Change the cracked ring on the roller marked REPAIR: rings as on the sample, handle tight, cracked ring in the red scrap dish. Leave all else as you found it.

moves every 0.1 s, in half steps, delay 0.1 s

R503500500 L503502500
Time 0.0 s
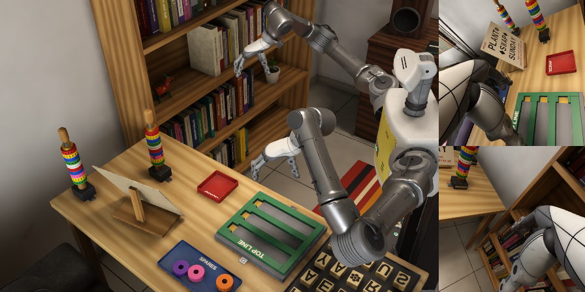C539 R521728639500600500401500511104t509490633i525612635m507613635r489613631e599721690 L529733498500600500599500489104t509510633i525388635m506387635r489387631e570720418

Ri499500500m500498500
Ri497500500m499479498r500489501
Ri494500500m498453484r499455493
Ri493500499m500443458r499438468 L501500498
Rm501461455r500449443
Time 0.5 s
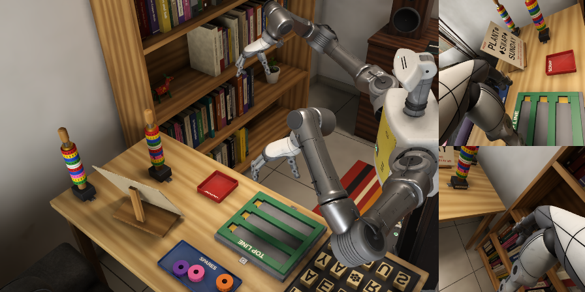C539 R521728639500600500401500511087t509490633i520612635m505574625r488579628e599721690 L529733498500600500599500489104t509510633i525388635m506387635r489387631e570720418

Rm502485469r500478451
Rr501496479
Rm500499493r501500494
Rr501501497
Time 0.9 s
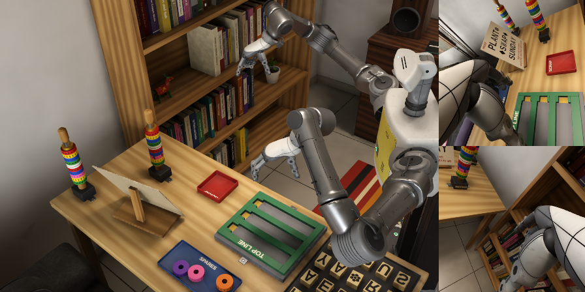C539 R521728639500600500401500511074t509490633i517612634m507547584r488543574e599721690 L529733498500600500599500489104t509510633i525388635m506387635r489387631e570720418

Rm500500497 L503500500
R501494498e495492496 L503494500e497492503
R501484498e495482496 L503484500e497482503
R503474500e496472499 L503476500e496474502
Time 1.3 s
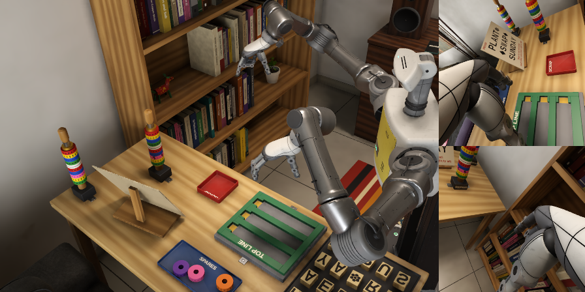C539 R521727639500600500401500511074t509490633i517612634m507547580r489544571e599721690 L529732498500600500599500489104t509510633i525388635m506387635r489387631e570720418

R503468500e496466499 L503468500e496466502
R503460500e494460498 L503460500e497458503
R503454500e494456495 L501454498e496456505
R503452500e494456495 L501452498e495456506
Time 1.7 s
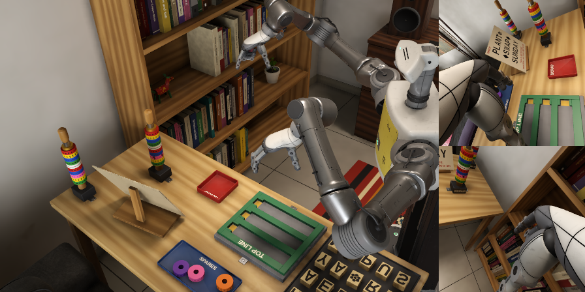C539 R521719639500600500401500511074t509490633i517612634m507547580r489544571e599714690 L529724498500600500599500489104t509510633i525388635m506387635r489387631e570712418

R503456500e494458495 L503458500e496460505
R503464500e494464498 L503466500e495464503
R503466500e496462499 L503466500e496462502
R501460498e495456496 L503458500e497456503
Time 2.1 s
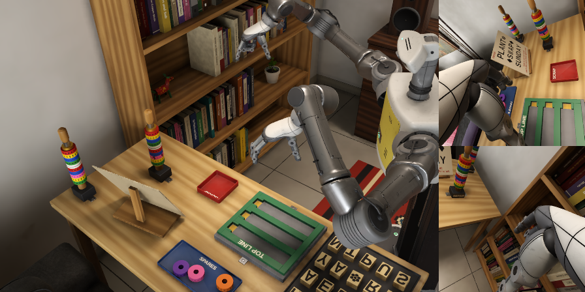C539 R521709639500600500401500511074t509490633i517612634m507547580r489544571e599705690 L529715498500600500599500489104t509510633i525388635m506387635r489387631e570704419

R503462500e495460496 L503462500e497460503
R503464500e494464498 L503466500e496464502
R503462500e494460498 L503462500e496460502
R501458498e495454496 L503458500e497456503
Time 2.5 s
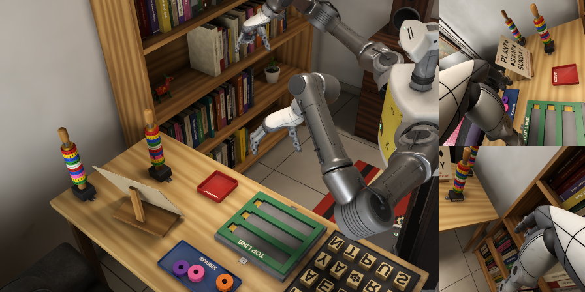C539 R521702639500600500401500511074t509490633i517612634m507547580r489544571e599696690 L529707498500600500599500489104t509510633i525388635m506387635r489387631e570695419

R503462500e497460497 L503464500e497462503
R503464500e494464498 L501466498e496466502
R503462500e494460498 L501460498e496460502
R501458498e494456498 L503456500e497456503
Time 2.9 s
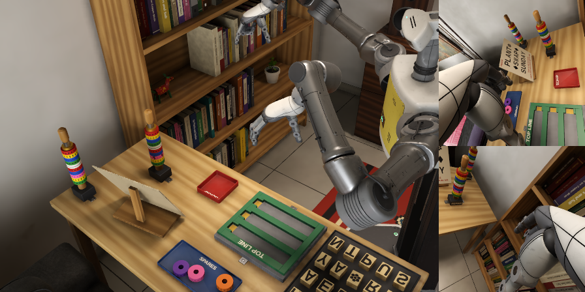C539 R521692639500600500401500511074t509490633i517612634m507547580r489544571e599688690 L529697498500600500599500489104t509510633i525388635m506387635r489387631e570687419

R503462500e497460497 L503464500e497460503
R503466500e497464497 L503466500e497464503
R503468500e494468498 L503468500e496468502
R503464500e494464498 L503464500e496464502
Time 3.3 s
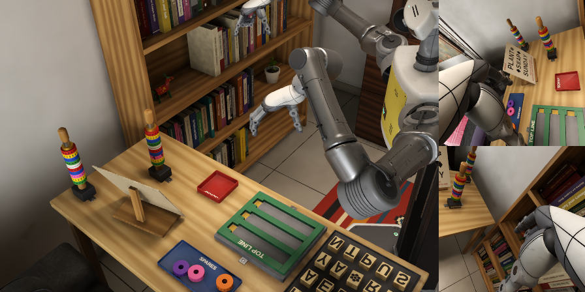C539 R521685639500600500401500511074t509490633i517612634m507547580r489544571e599679690 L529690498500600500599500489104t509510633i525388635m506387635r489387631e570678419

R503462500e494458498 L503462500e496460502
R504460498e497456497 L504460498e497458503
R504460498e495460496 L504462498e497460503
R503464500e494464498 L503466500e496464502
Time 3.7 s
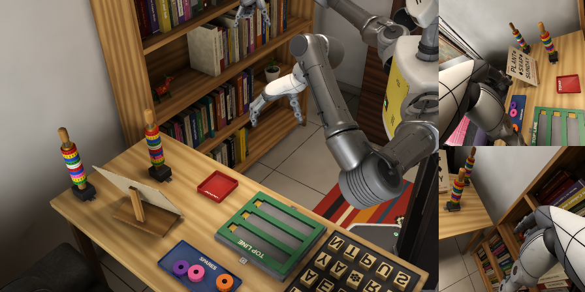C539 R521675639500600500401500511074t509490633i517612634m507547580r489544571e599670690 L529680498500600500599500489104t509510633i525388635m506387635r489387631e570669419

R501462498e494460498 L501462498e495460503
R501458498e494456498 L501458498e497456503
R503458500e495456496 L503458500e497456503
R504462501e495462496 L504462501e496460505
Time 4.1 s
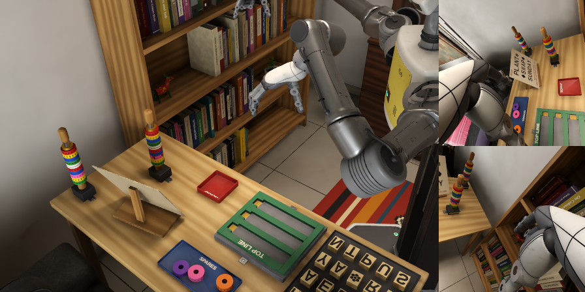C539 R521666639500600500401500511074t509490633i517612634m507547580r489544571e599662690 L529672498500600500599500489104t509510633i525388635m506387635r489387631e570661419

R503468500e494466498 L503468500e495466503
R503472500e497466500 L503472500e497466500
R503480500e497470500 L503480500e498472499
R504488498e497482497 L501488498e497484500
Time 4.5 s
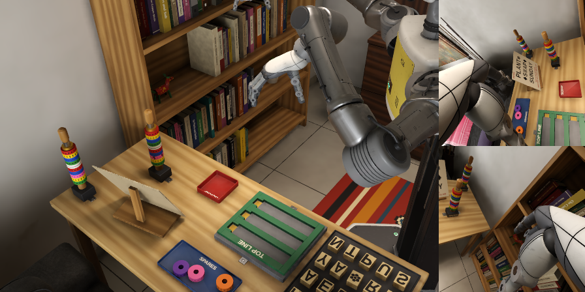C539 R521659639500600500401500511074t509490633i517612634m507547580r489544571e599654690 L529664498500600500599500489104t509510633i525388635m506387635r489387631e570653418

hold
hold
L503500500
hold
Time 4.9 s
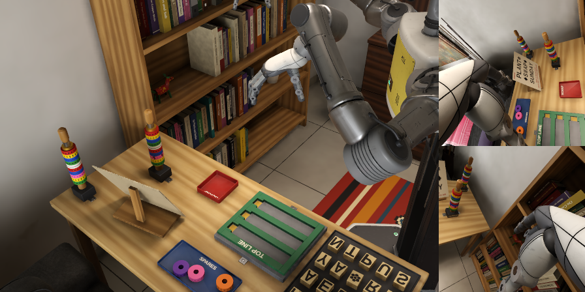C539 R521659639500600500401500511074t509490633i517612634m507547580r489544571e599652690 L529664498500600500599500489104t509510633i525388635m506387635r489387631e570651418

hold
hold
hold
hold
hold
hold
hold
R503500500
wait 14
B501499502
B503498508
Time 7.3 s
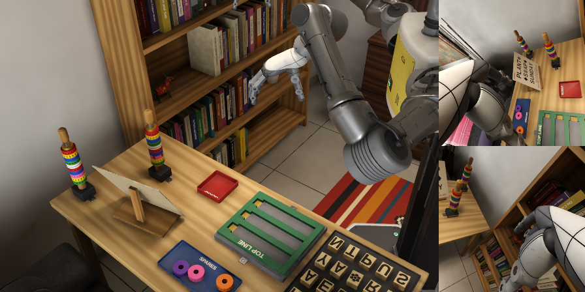C539 R521658639500600500401500511074t509490633i517612634m507547580r489544571e599652690 L529663498500600500599500489104t509510633i525388635m506387635r489387631e570651418

B506495517
B509493527
B512490536
B514488543
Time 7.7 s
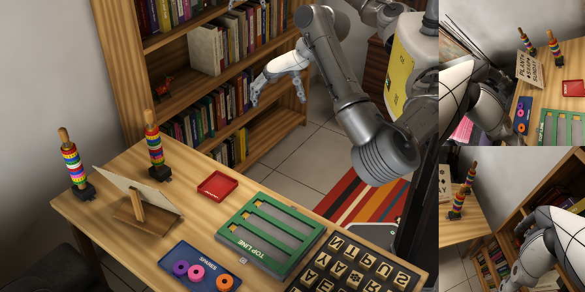C539 R515658634500600500400500506074t509490633i517612634m507547580r489544571e590652689 L530663494500600500600500494104t509510633i525388635m506387635r489387631e574651416

B517486551
B520484558
B522483564
B524482570
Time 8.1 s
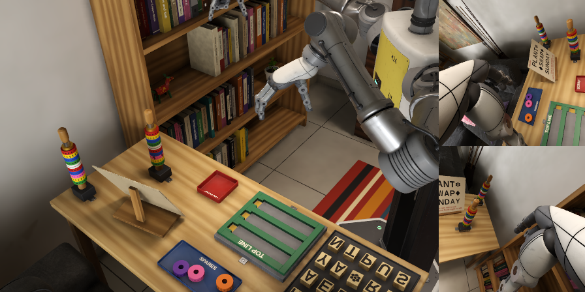C539 R496658618500600500400500491074t509490633i517612634m507547580r489544571e563652683 L532663481500600500600500509104t509510633i525388635m506387635r489387631e588651411

B526480575
B527479578
B528479580
B528479582
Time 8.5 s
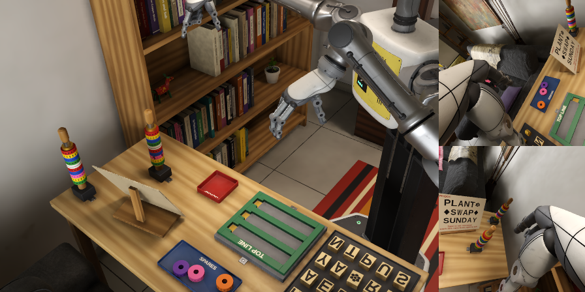C539 R474658589501600500405501469074t509490633i517612634m507547580r489544571e524652668 L539664464500600500595500531104t509510633i525388635m506387635r489387631e609651408

B528479582
B528479581
B528479579
B526480576
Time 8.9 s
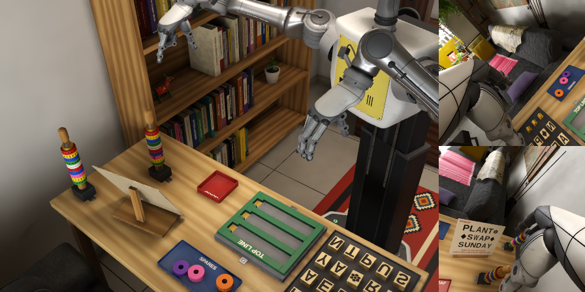C539 R459658557501600500414501450074t509490633i517612634m507547580r489544571e487652641 L549663449500600500586500550104t509510633i525388635m506387635r489387631e633651410

B524481573
B523482568
B521483562
B518485556
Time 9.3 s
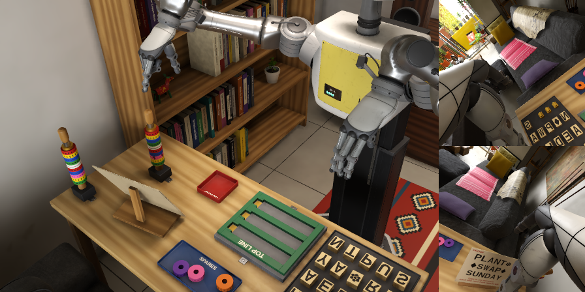C539 R451659520501600500427501431074t509490633i517612634m507547580r489544571e460652610 L563664435500600500573500569104t509510633i525388635m506387635r489387631e653650416

B515487548
B512489539
B509491532
B506494524
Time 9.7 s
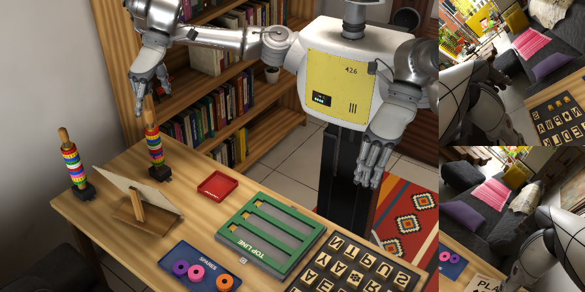C539 R447660494501600501439501421074t509490633i517612634m507547580r489544571e446651587 L572664428501600500561499579104t509510633i525388635m506387635r489387631e667650423

B503497515
hold
hold
hold
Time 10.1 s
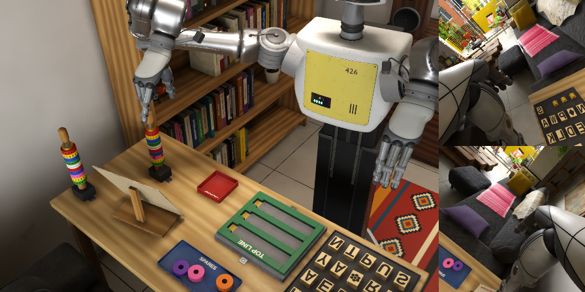C539 R452658485500600500444500417074t509490633i517612634m507547580r489544571e443650578 L581663426500600500556500583104t509510633i525388635m506387635r489387631e673650427

hold
hold
hold
hold
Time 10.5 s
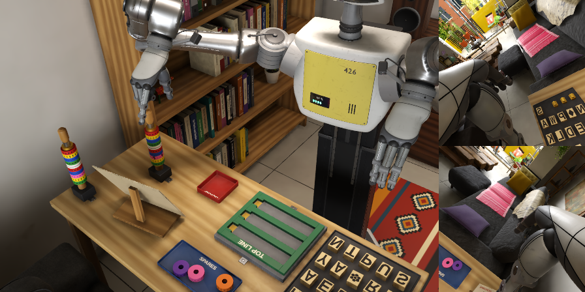C539 R451659485501600500444501417074t509490633i517612634m507547580r489544571e443651579 L579664426501600500556500583104t509510633i525388635m506387635r489387631e672650427

hold
hold
R502502501
L504502501
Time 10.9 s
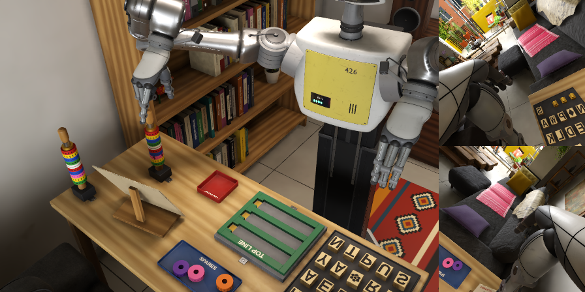C539 R451658485500600500444500417074t509490633i517612634m507547580r489544571e443651579 L579663426500600500556500583104t509510633i525388635m506387635r489387631e672650427

R506502502501504498500 L506502502
R506508505502510494500
R502516507503518487500e500502497
R498524512502528481500e501496506
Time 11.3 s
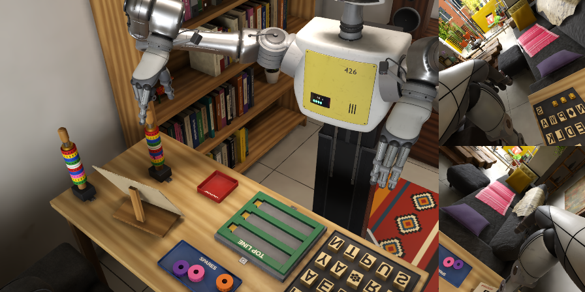C539 R451659486502600501441502419074t509490633i517612634m507547580r489544571e443651578 L579664426500600500556500583104t509510633i525388635m506387635r489387631e672650427

R493530518505536478500e501496506
R491536521506546474500e501496506
R487540526507556469500e502492510
R482544532508566468500e503492512
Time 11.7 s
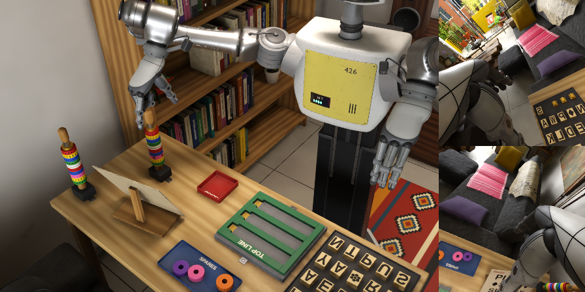C539 R450666489519598501423516438074t509490633i517612634m507547580r489544571e444648583 L579664426500600500556500583104t509510633i525388635m506387635r489387631e672650427

R476546540511574468500e503492515
R471548546512584469500e503490515
R466552555514592470500e505490517
R461554564514598473500e505492519
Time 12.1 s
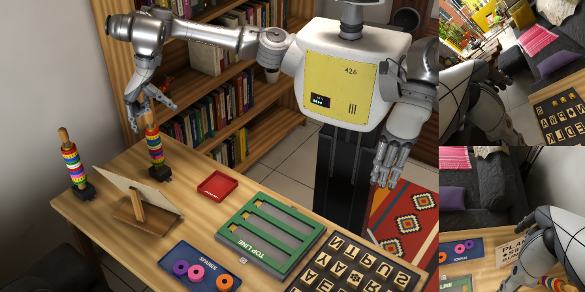C539 R445676497541591491409540489074t509490633i517612634m507547580r489544571e445644589 L579664426500600500556500583104t509510633i525388635m506387635r489387631e672650427

R457552573517604475500e505494522
R456550583520610478500e505494519
R457552591522612482500e505498522
R460550598527610486500e507496521
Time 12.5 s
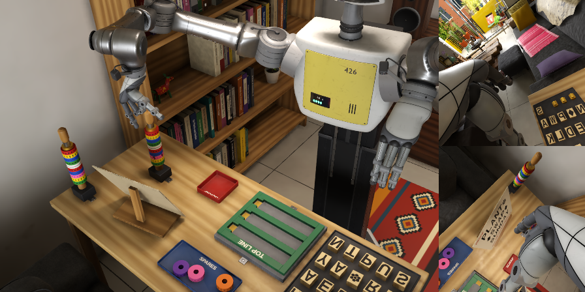C539 R435687511542585467438553558074t509490633i517612634m507547580r489544571e448642599 L579664426500600500556500583104t509510633i525388635m506387635r489387631e672650427

R465546605530610488500e506498518
R470542607532606489500e505500517
R476540609533602491500e504500514
R486536607533596493500e503504512
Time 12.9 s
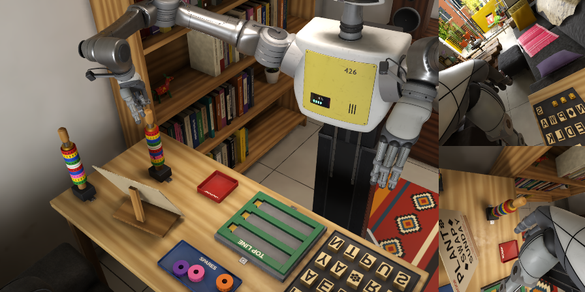C539 R425698533519589459509540591074t509490633i517612634m507547580r489544571e451640609 L579664426500600500556500583104t509510633i525388635m506387635r489387631e672650427

R495530602535588495500e501506508
R502528594535580495500e501506506
R505522583532570495500e498506499
R508518573529560493500e497506495
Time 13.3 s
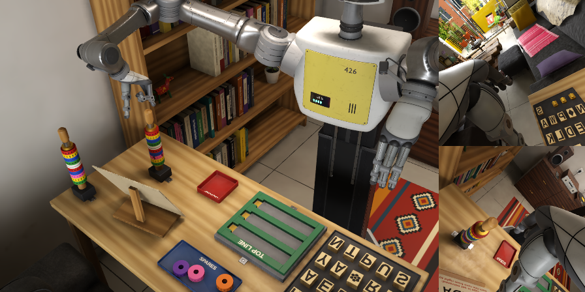C539 R422705556501597477568516571074t509490633i517612634m507547580r489544571e454640618 L579664427500600500556500583104t509510633i525388635m506387635r489387631e673650427

R510514562525548494500e495502491
R510510549521538496500
R511506534515528497500
R509504520510516498500
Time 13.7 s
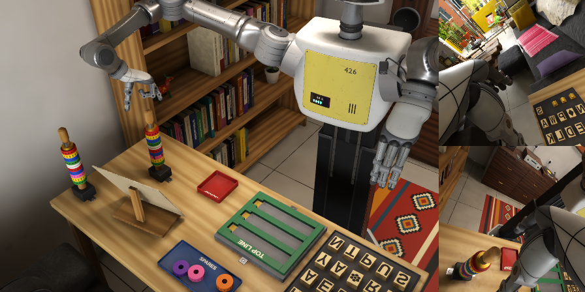C539 R423708570499600496591502542074t509490633i517612634m507547580r489544571e457641623 L579664427500600500556500583104t509510633i525388635m506387635r489387631e672650427

hold
hold
hold
hold
R506500502
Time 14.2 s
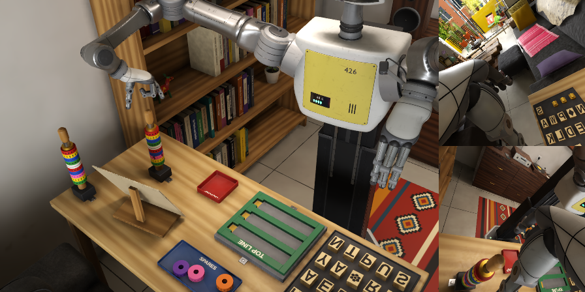C539 R423709573500600500594500535074t509490633i517612634m507547580r489544571e457641624 L579664426500600500556500583104t509510633i525388635m506387635r489387631e672650427

R509500502
R509498502
hold
hold
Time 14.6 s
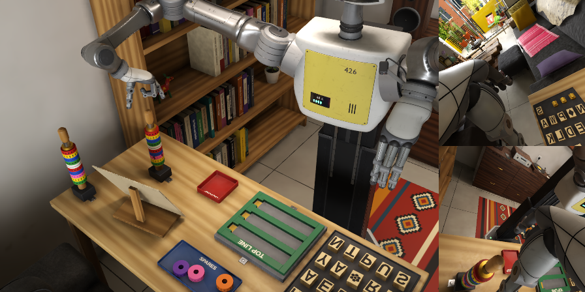C539 R424709573500600500593500536074t509490633i517612634m507547580r489544571e457641624 L579664426500600500556500583104t509510633i525388635m506387635r489387631e672650427

hold
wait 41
R504514501500518500500t501503501i500495502
R503530503500534500500t501506501i500490502
R502542504500538500500t502509501i500487501
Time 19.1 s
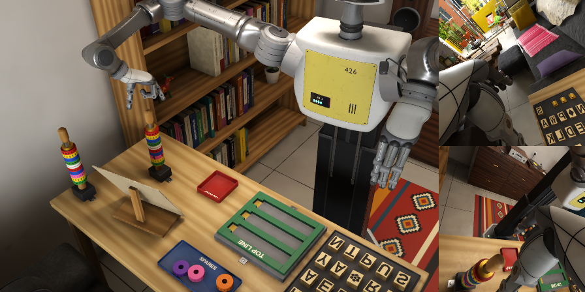C539 R424711573500600500596500527071t509492634i517610635m507547580r489544571e457642624 L579664426500600500556500583104t509510633i525388635m506387635r489387631e672650427

R502550504499538502500t502510500i500489500
R504544501499538502500t502509499i500491499
R506532502500542500500t502509500i500491500
R506516502499564502500t502509500i500490500
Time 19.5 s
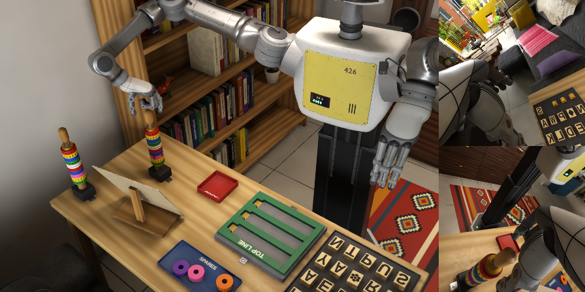C539 R424720573500600501600500499050t511505634i517594635m507547580r489544571e458643626 L579664426500600500556500583104t509510633i525388635m506387635r489387631e672650427

R506504502499588502500t502510500i500490500
R506500502497600500500t502511500i500490500
R506498502497604500500t502510500i500490500
R504498501499604502500t501508500i499489500e544506553
